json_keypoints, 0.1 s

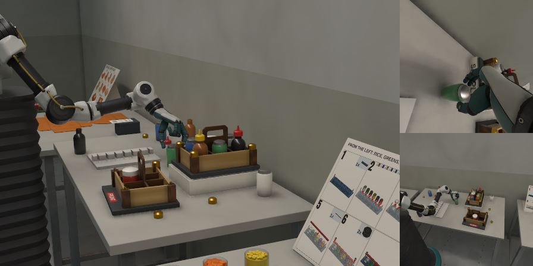R 512 -506 934, -18 -26 -95, 82 -57 0, 50, tips 15 14 125, 23 80 125, 7 79 125, -10 41 66, -22 39 60. Base. Camera -465 -2212 1431, 53 82 -23, 84 -55 -2
{"arm": {"points": [534.0, -474.8, 1048.0, 483.4, -486.2, 934.2, 541.0, -526.6, 934.4], "thumb": [15.0, 14.0, 124.5], "index": [23.4, 79.6, 125.4], "middle": [6.6, 79.1, 125.2], "ring": [-9.8, 40.7, 66.1], "little": [-21.7, 39.2, 59.6]}, "base": [0.0, 0.0, 0.000]}

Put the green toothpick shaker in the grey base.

{"arm": {"points": [534.2, -474.8, 1048.0, 487.3, -488.8, 934.2, 537.4, -524.0, 934.4], "thumb": [14.9, 18.0, 124.5], "index": [23.4, 74.7, 125.4], "middle": [6.6, 74.3, 125.2], "ring": [-9.9, 40.8, 66.1], "little": [-21.5, 39.5, 59.5]}, "base": [-0.1, 0.0, 0.000]}
